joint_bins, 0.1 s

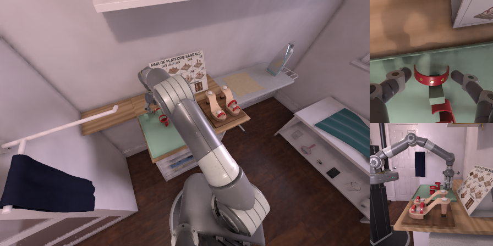R joints -48 53 -12 67 -10 71 82, 582 449 44, 1 -2 -100, 40 -92 3, 71, tips 0 -48 176, 30 124 157, 0 46 178, -30 124 157. Torso joints 813. Camera 11 168 756, 56 9 -82, 15 -99 0

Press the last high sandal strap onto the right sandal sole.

128 128 128 129 128 127 128 104 128 130 128 128 128 128 128 126 128 128 128 128 128
